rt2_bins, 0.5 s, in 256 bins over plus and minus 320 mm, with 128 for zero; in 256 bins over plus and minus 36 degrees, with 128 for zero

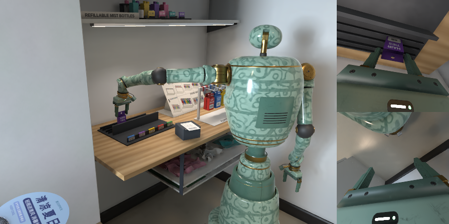R 87 -311 468, 0 0 -100, 98 18 0, 110. L 284 791 930, 14 12 -98, -65 76 0, 66. Base. Camera -1333 646 1500, 94 -9 -33, -9 -100 1

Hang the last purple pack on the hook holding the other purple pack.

0 128 128 128 128 128 128 0 128 128 128 128 128 129 152 128 128 128
